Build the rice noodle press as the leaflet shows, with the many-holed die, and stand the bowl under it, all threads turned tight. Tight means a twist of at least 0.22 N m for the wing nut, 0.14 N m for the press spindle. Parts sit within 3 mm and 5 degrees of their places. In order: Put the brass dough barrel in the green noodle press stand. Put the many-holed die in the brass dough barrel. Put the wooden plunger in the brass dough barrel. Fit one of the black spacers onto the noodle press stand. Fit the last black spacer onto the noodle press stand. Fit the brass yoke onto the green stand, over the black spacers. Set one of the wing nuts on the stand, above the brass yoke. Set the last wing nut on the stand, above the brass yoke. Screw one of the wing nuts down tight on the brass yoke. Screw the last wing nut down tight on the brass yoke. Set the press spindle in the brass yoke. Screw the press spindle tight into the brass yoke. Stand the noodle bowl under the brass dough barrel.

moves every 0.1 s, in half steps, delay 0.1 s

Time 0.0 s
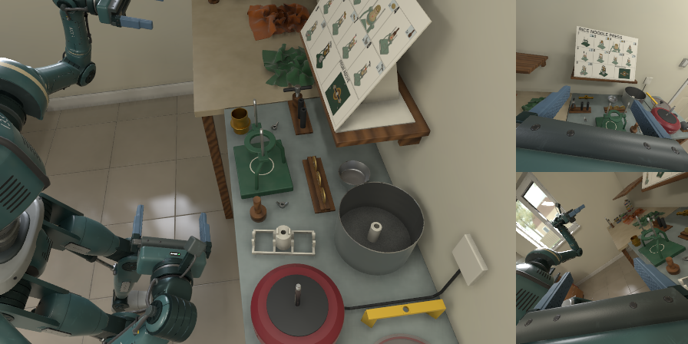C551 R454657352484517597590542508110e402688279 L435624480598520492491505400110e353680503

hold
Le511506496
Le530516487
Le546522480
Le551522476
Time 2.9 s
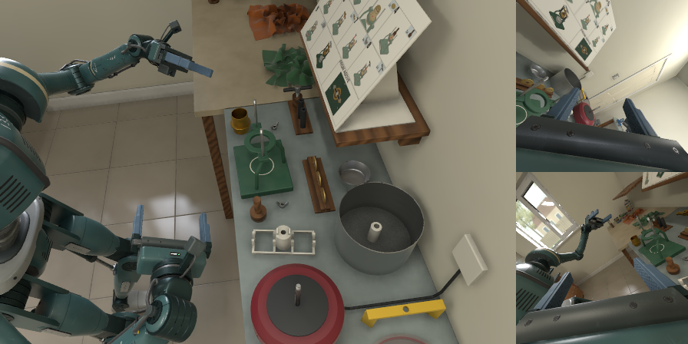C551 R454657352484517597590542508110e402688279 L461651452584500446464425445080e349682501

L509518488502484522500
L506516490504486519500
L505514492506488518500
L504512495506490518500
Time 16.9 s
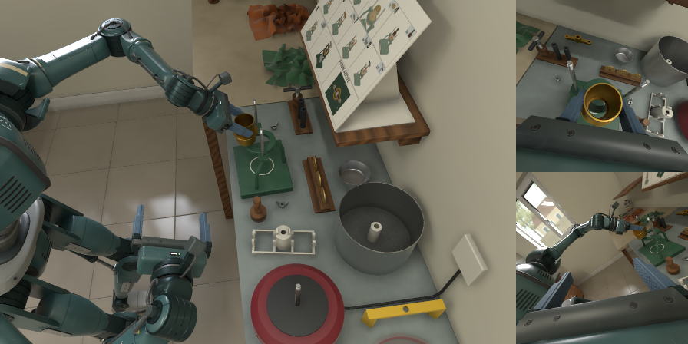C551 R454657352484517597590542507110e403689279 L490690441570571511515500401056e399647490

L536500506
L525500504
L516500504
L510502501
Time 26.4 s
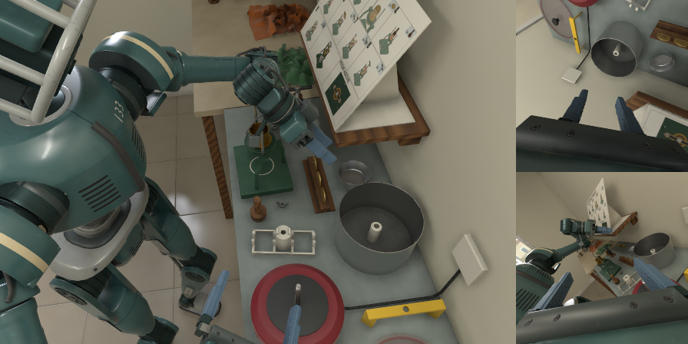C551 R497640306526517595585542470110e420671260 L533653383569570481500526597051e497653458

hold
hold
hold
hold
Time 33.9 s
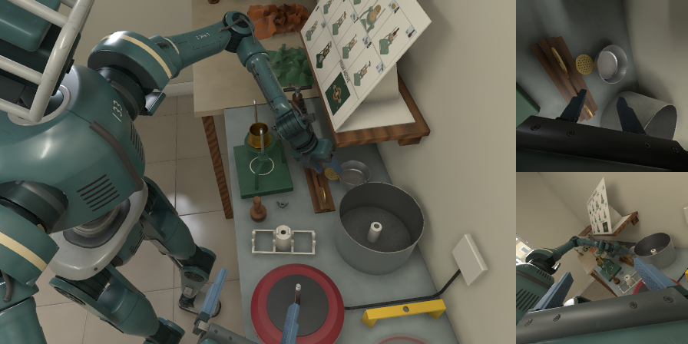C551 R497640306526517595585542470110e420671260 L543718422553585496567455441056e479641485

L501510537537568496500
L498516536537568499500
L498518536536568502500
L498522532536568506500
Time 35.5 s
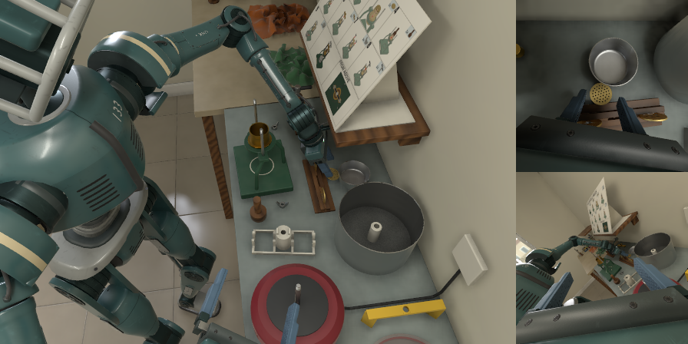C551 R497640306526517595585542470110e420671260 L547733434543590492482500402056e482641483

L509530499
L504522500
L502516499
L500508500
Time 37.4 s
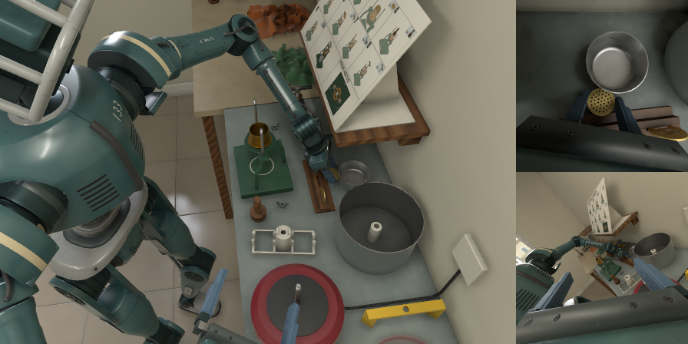C551 R497640306526517595585542470110e420671260 L549739433543590492482500402047e483643482

L487454505
L488452503503500501500
L490458499522502498500
L490466492545506497500
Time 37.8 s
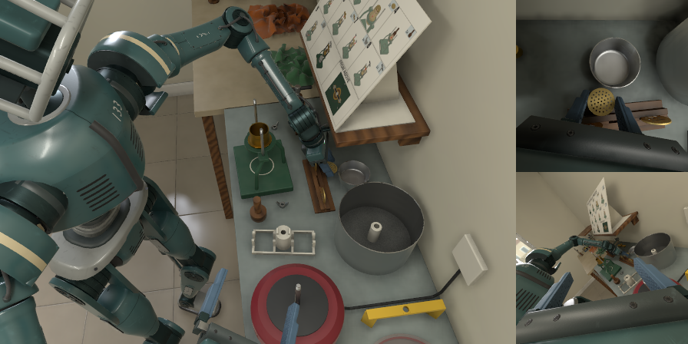C551 R496640306526517595585542470110e420671260 L546730434543590494482502402047e480639485

L486464476562510498500
L476456460568510501500
L466450443568508504500
L456448431559506509500e572508399
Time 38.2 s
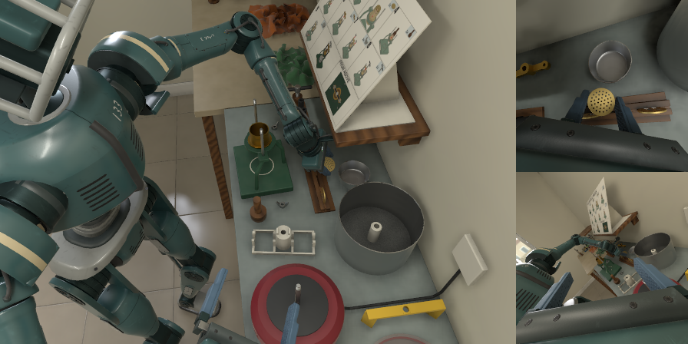C551 R497640306526517595585542470110e420671260 L542722429545584529476543413047e492642472

L448450421538502512500
L444454417512496516500
L438462416481494516500
L437464414454492513500
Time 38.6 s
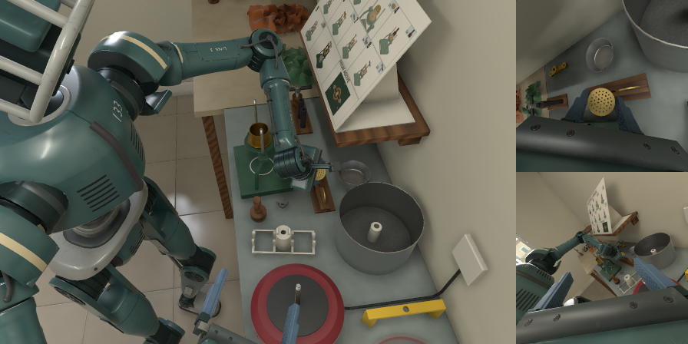C551 R497640306526517595585542470110e420671260 L531711412538580546471557424047e500642458

L440462415436496506500
L444456417430500495500
L450446420435506485500
L457438423447510478500
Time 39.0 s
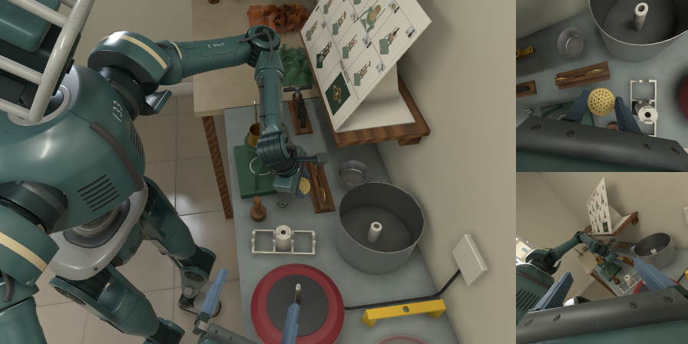C551 R497640306526517595585542470110e420671260 L519703395537593508471519406047e496641467

L468442438462510476500
L478456455478510478500
L489476474489506486500
hold
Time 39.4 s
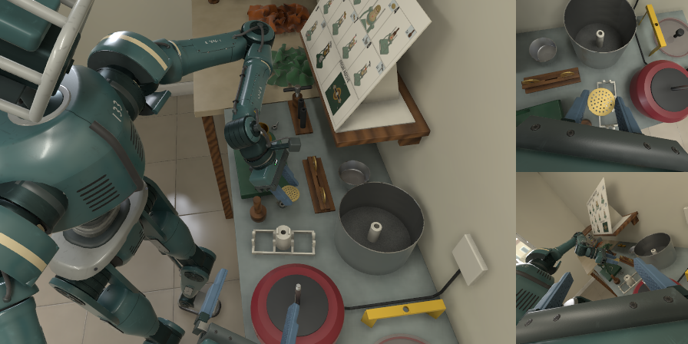C551 R496640306526517595585542470110e420671260 L513692383550585483465502406047e495641467

hold
hold
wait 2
B493502504
B482506510
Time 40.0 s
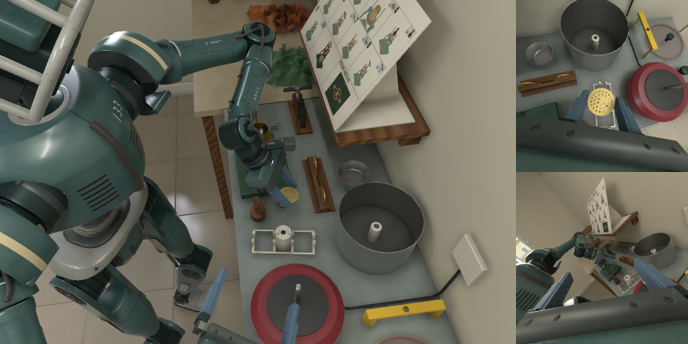C551 R497640306526517595585542470110e419671261 L512692383551584482465501406047e494641468

B468511518
B457515525
B447518530
B441519533
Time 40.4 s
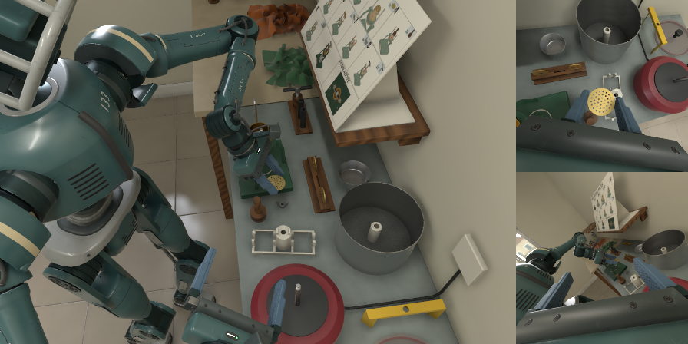C551 R489640321520517597587542475110e413671273 L500692399552584485471501404047e474641485

B438520535
B439519535
B443518533
B449516529
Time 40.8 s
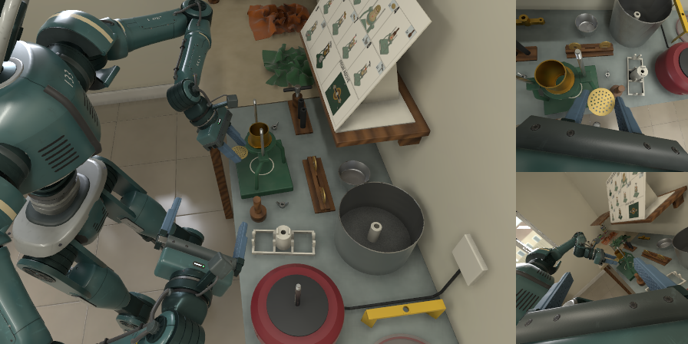C551 R472640346510517598589542484110e402671290 L475691424553584490481501402047e441641507

B458514524
B470510517
B484506510
hold
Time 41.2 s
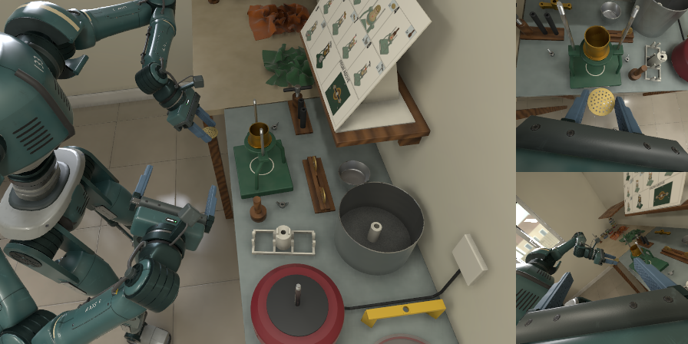C551 R459639361504517598590542489110e395671299 L458691439554584494487501401047e422641518

hold
hold
hold
hold
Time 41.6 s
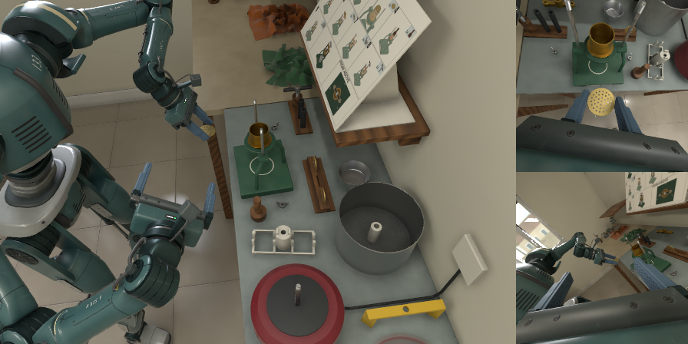C551 R460640361504517599590542489110e395671299 L459692439554584494487501401047e423641518

hold
L500500500
hold
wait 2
L529498506501502497500
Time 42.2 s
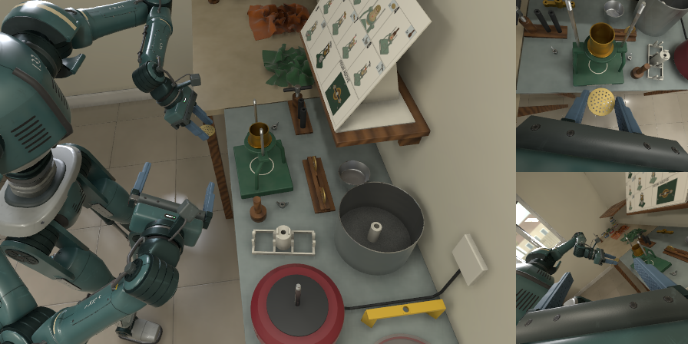C551 R460640361504517599590542489110e395671299 L458691440554584494487501401047e423641518

L560494511501506497500
L587492518500508496500
L597490522501508495500
L589492517501506495500
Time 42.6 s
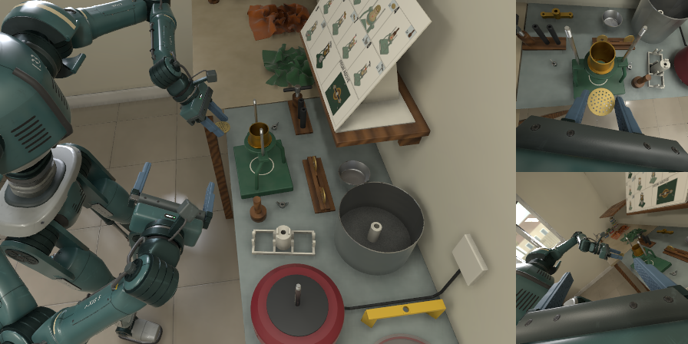C551 R460640361504517599590542489110e395671299 L474690443556583492483503402047e422639519

L568494508501506495500
L538498501
hold
L500498500
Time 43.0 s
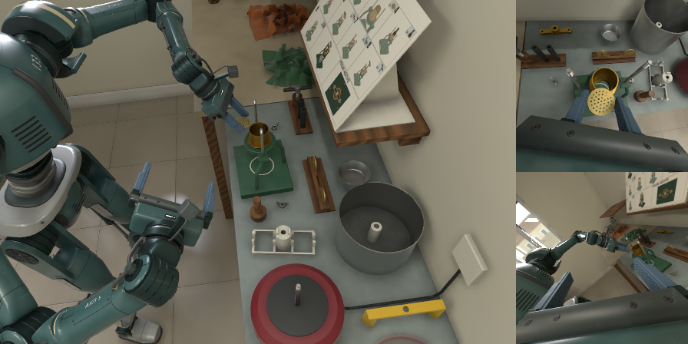C551 R460640361504517599590542489110e395671299 L484690444557581491480504402047e423639518

hold
L502500499
L511502498499500498500
L523502496500500496500
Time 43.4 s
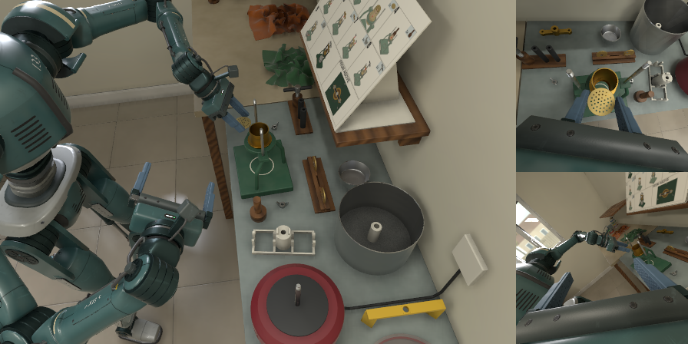C551 R460640361504517599590542489110e395671299 L485690444558581491480503402047e423639518

L534502494498500492500
L539502491498500492500
L537502492498500492500
L529500494499500494500
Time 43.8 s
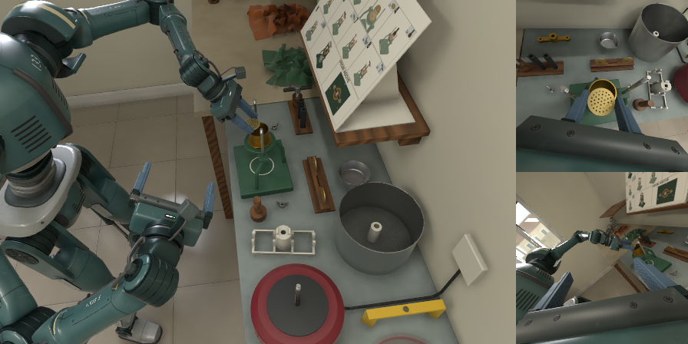C551 R460640361504517599590542489110e395671299 L492690442562578490480503402047e426640516

L519502496500500496500
L511502498
L503506498499500498500
L502506499
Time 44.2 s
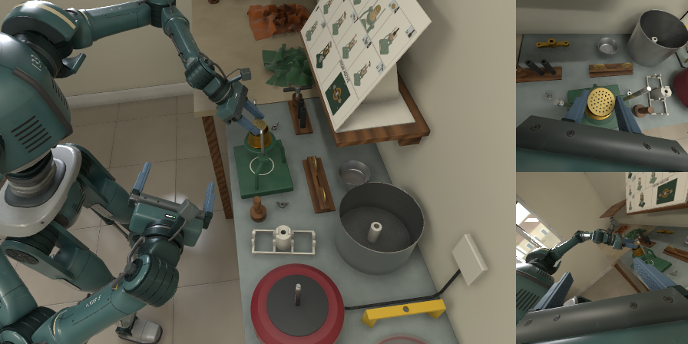C551 R460640361504517599590542489110e395671299 L495691441564576490480503402047e426641514

L500508500
L500508500
hold
hold
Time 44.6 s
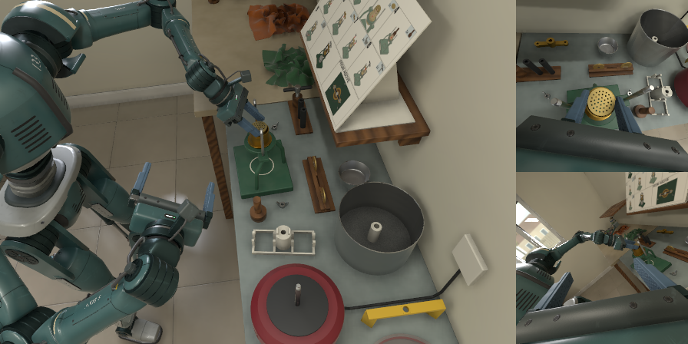C551 R460640361504517599590542489110e395671299 L495692441564576489480503402047e426642514

hold
L501500502499500494500
L501498502498500489500
L501498502499500491500
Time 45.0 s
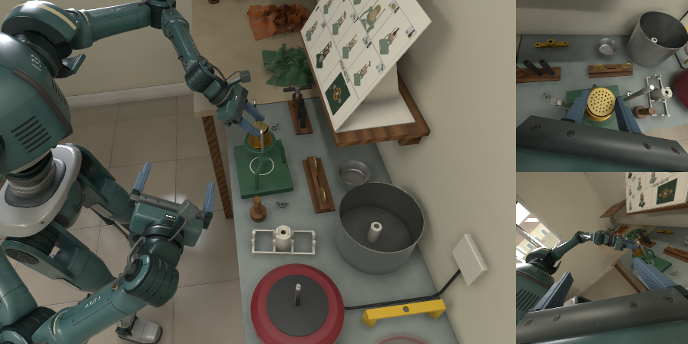C551 R460640361504517599590542489110e395671299 L495692441567574489480503402047e425642515

hold
L500500500
hold
L500500500500500500512
hold
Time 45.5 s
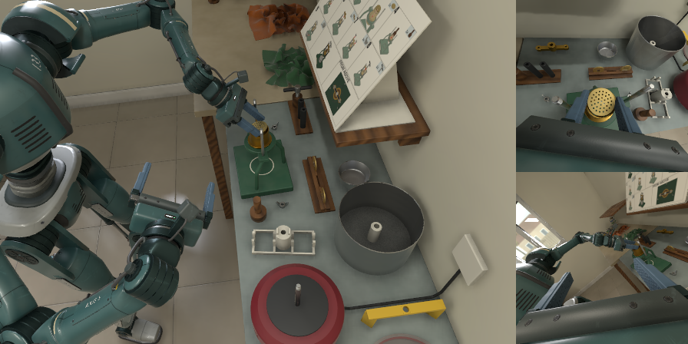C551 R460640361504517599590542489110e395671299 L495692441568573489480503402047e425643515

hold
hold
hold
hold
L485480502
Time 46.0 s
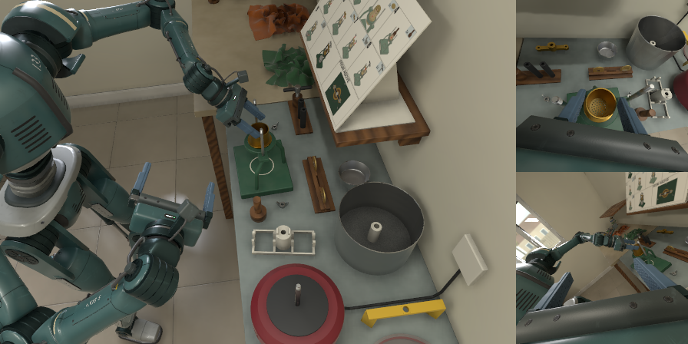C551 R460640361504517599590542489110e395671299 L495692441568573489480503402059e425643515

L470460504499500503500
L464452505500500504500
L470460504501500506500
L482476501
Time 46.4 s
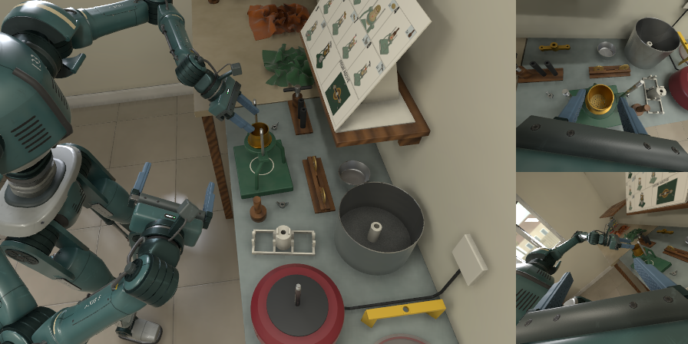C551 R460640361504517599590542489110e395671299 L489684442566574489480503402059e423639518

hold
hold
L501500502
L498500497500500500486
L488502477500504500500
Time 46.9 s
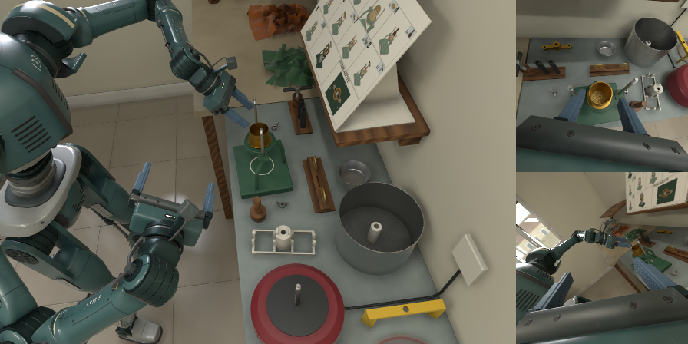C551 R460640361504517599590542489110e395671299 L488682442565575489480503402059e423638518

L480510451502508499500
L478528424502510499500e540512453
L482546408501514502500e544524441
L488558402500520507500e541530436
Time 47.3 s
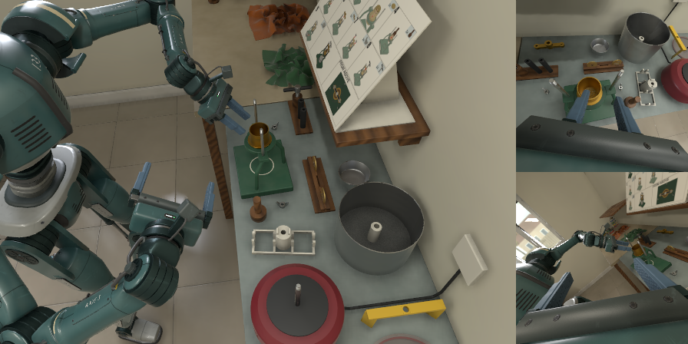C551 R460640361504517599590542489110e395671299 L484686431565575486475504403045e430641510

L492566405500526512500
L500572409499534514500
L504574416499538514500
L509566437500530512500
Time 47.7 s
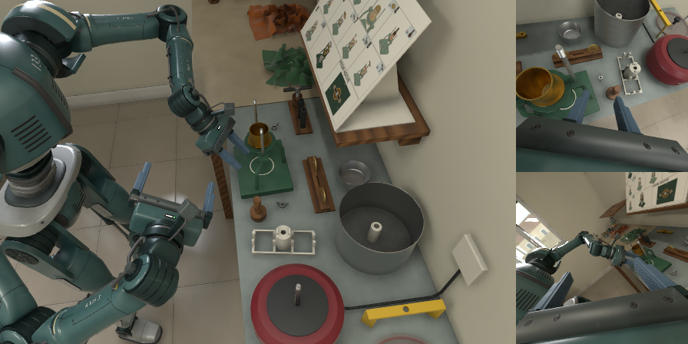C551 R460640361504517599590542489110e395671299 L483700411554580474455501411045e436647497

L511550456500518504500
L508528479501508502500
hold
L500500500
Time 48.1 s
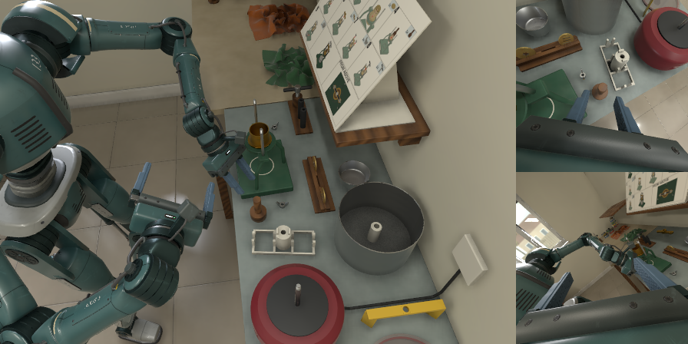C551 R460640361504517599590542489110e395671299 L484709403548582469445500416045e438650492

hold
L502502499
L509514495
L516526488
L519532484499502498500
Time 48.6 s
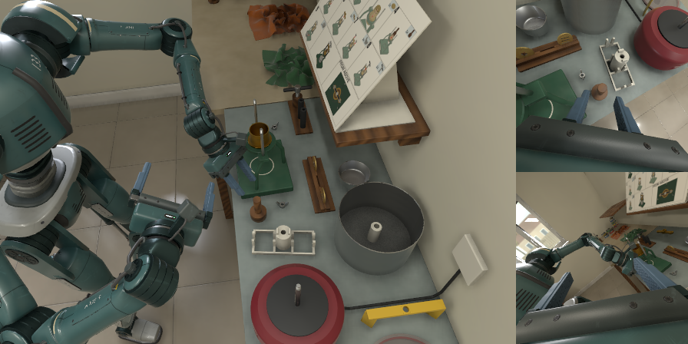C551 R460640361504517599590542489110e395671299 L485711403548582469445500416045e438651490

L519532484
L516532488
L515528491
L514522492
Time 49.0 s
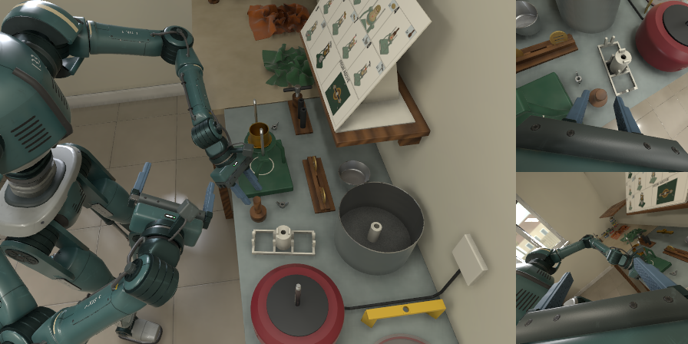C551 R460640361504517599590542489110e395671299 L489718400548582468445500417045e439654486

L510518494
L505510497
hold
hold
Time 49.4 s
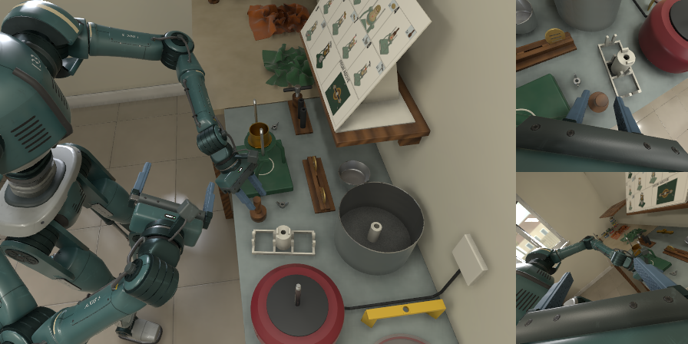C551 R460640361504517599590542489110e395671299 L491721398548582468444500417045e439655484

hold
L502500499500500500460
L502500499500500500460
L500500500500500500461
hold
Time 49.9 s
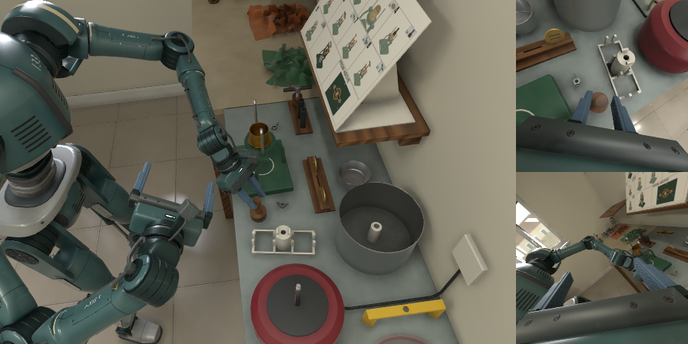C551 R460640361504517599590542489110e395671299 L491721398548582468444500417026e439655484

hold
hold
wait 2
L498476501501498502500
L496450505500498504500
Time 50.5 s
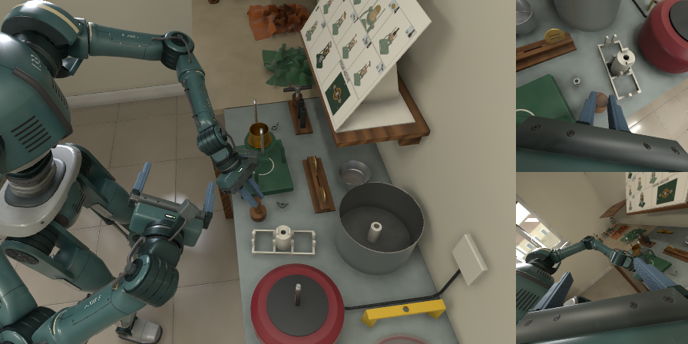C551 R460640361504517599590542489110e395671299 L491721398548582468445500417021e439655484

L485430525497494511500
L470424548496490516500
L462420565495488519500
L459420571495486519500
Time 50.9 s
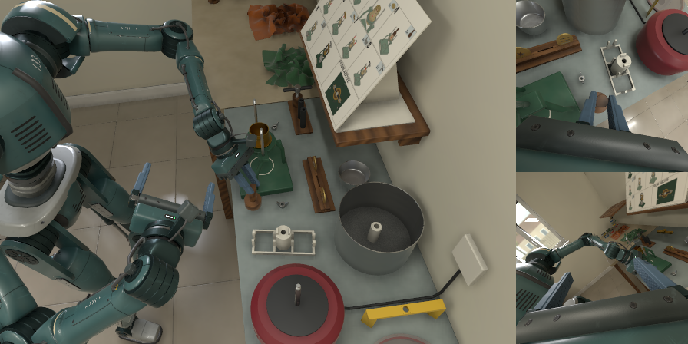C551 R460640361504517599590542489110e395671299 L487706405543585469449494414021e438646495

L462420574496484516500
L466420576497482514500
L475420580501480509500
L484420582503480501500
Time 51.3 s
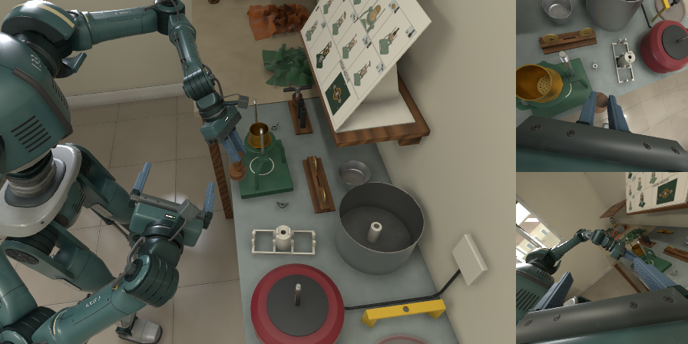C551 R460640361504517599590542489110e395671299 L480690421537588471461487409021e432638509

L496422586507478491500
L506428587510478482500
L518442573512480477500
L523460554509484476500
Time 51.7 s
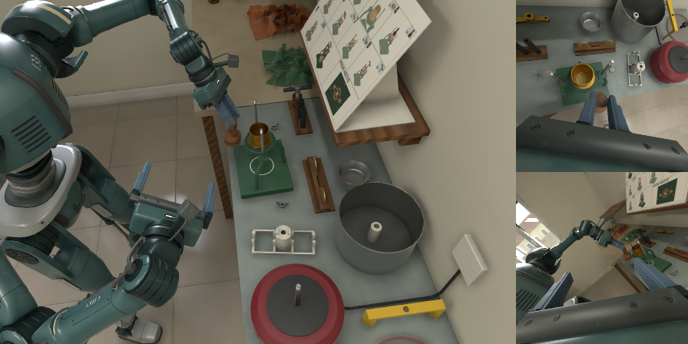C551 R460640361504517599590542489110e395671299 L479674438548586482474494404021e424631519

L517480529507490484500
hold
hold
hold
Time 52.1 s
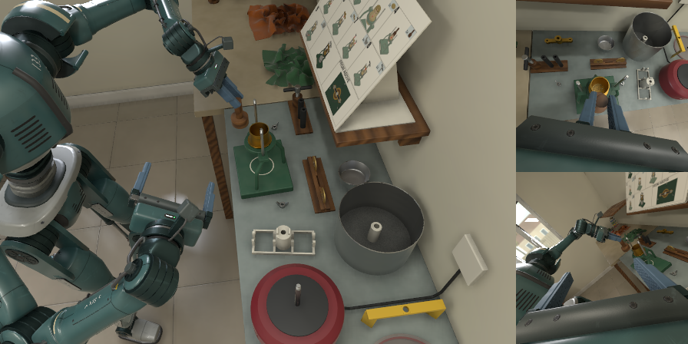C551 R460640361504517599590542489110e395671299 L482670444557582488480500402021e423630520

L514502496
L529504494
L540506493
L544504492e520496479
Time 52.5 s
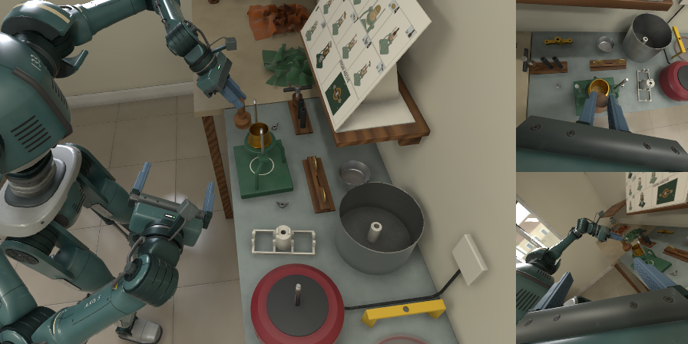C551 R460640361504517599590542489110e395671299 L486671443556582488480500402021e425631518

L542504492
L534502494500500500500
L521504497
L512506497
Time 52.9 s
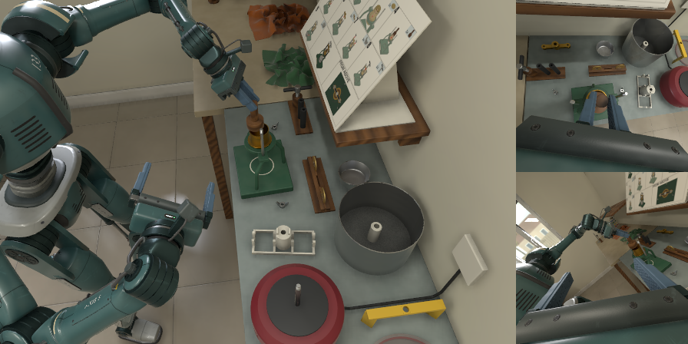C551 R460640361504517599590542489110e395671299 L494672441556582488480500402021e428631514

L504512500
L502516499
L500518500
L500518500
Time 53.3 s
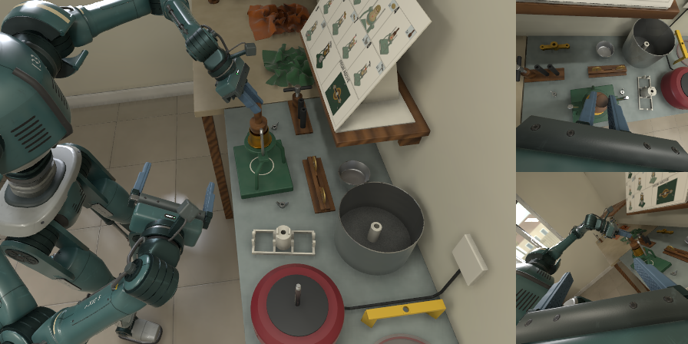C551 R460640361504517599590542489110e395671299 L495674441556582488480500402021e428632514

hold
hold
L500502500
hold
L500506500
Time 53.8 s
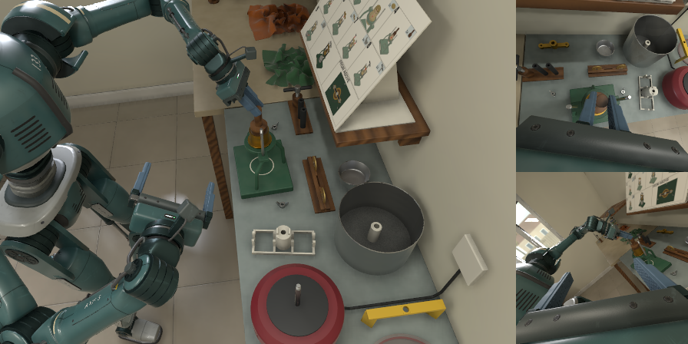C551 R460640361504517599590542489110e395671299 L495676441556582488480500402021e428632514

L500520500
L500538500
L500552500
L500556500
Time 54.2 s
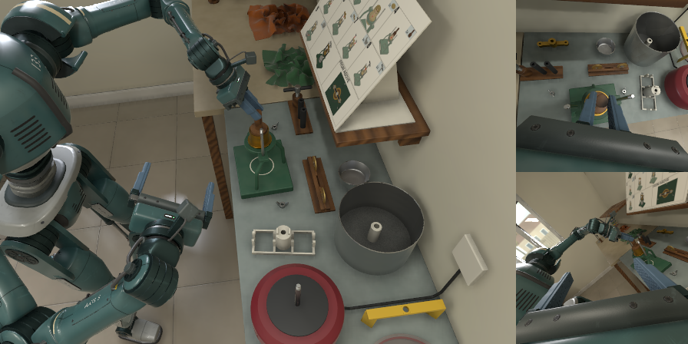C551 R460640361504517599590542489110e395671299 L495682441556582488480500402021e428635514

L502552499
L502546499
L500536500
L500526500
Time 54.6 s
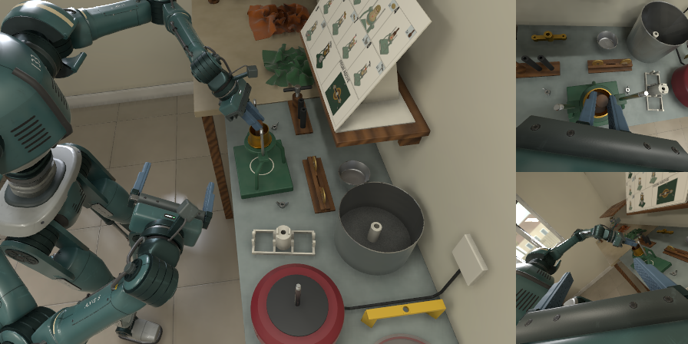C551 R460640361504517599590542489110e395671299 L495691441556582488480500402021e428639513

hold
L500508500
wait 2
L500508500501500502513
hold
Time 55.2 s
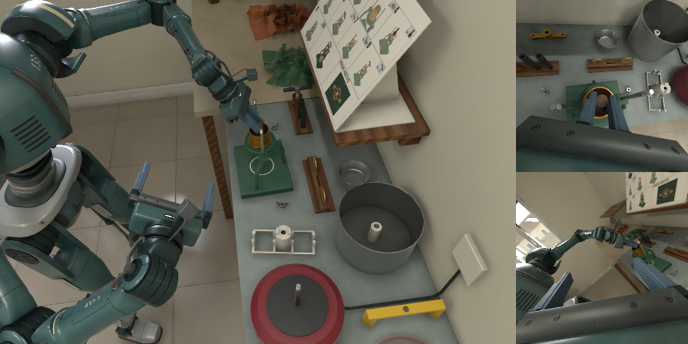C551 R460640361504517599590542489110e395671299 L495692441557582488480500402021e428639513

hold
hold
hold
hold
L494486501
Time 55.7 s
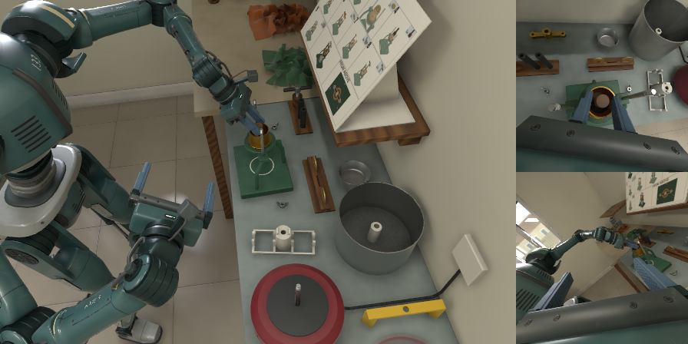C551 R460640361504517599590542489110e395671299 L495693441556582489480500402034e428639513

L483462503
L475446505
L473444505
L477460504
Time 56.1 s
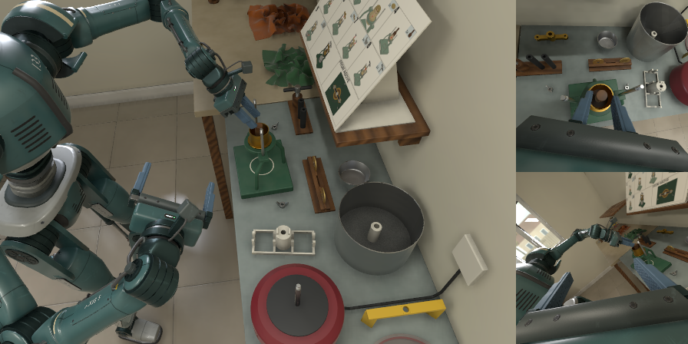C551 R460640361504517599590542489110e395671299 L490684442556582489480500402034e426636516

L489480502
L498496501
hold
hold
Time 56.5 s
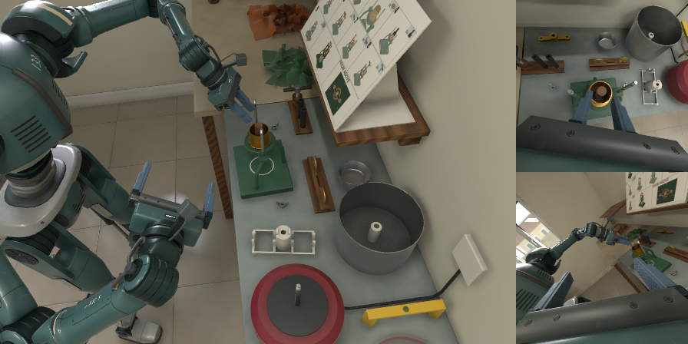C551 R460640361504517599590542489110e395671299 L489681442556582489480500402034e425635517

hold
L479502508495498503500
L459508522491496508500
L453526546491494508500
L464544568495492503500
